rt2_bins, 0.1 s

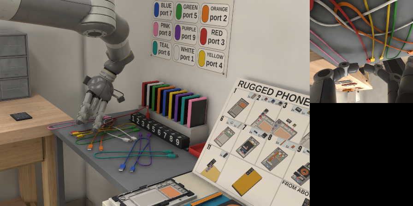R 588 68 38, -47 26 -84, -62 -78 11, 11, tips 0 -18 157, 30 125 157, 0 16 160, -30 125 157. Base. Camera -263 -810 473, 80 53 -29, 56 -83 4

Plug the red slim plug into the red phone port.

0 128 128 128 128 128 128 235 128 128 128 128 128 128 128 128 128 128 128 128 128 128 128
